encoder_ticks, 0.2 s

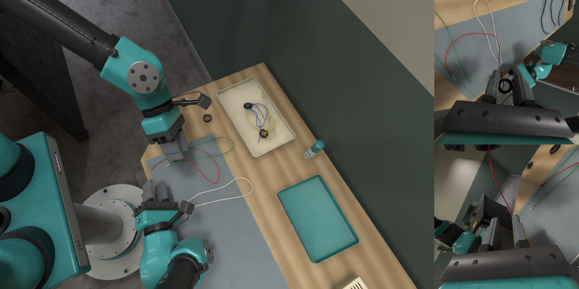R joints 17 36 126 78 63 58, 434 -146 77, 21 96 -16, 70 -27 -67, 23. L joints -31 37 101 37 36 150, 528 -119 167, -1 -69 -72, -51 -62 60, 27. Camera 528 -335 686, 16 34 -93, 89 -45 -1
2238,2456,3484,2935,2768,2706,23,1699,2472,3200,2469,2454,3758,27

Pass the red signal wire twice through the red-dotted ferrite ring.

2253,2438,3456,2916,2806,2735,28,1700,2472,3200,2470,2454,3758,0
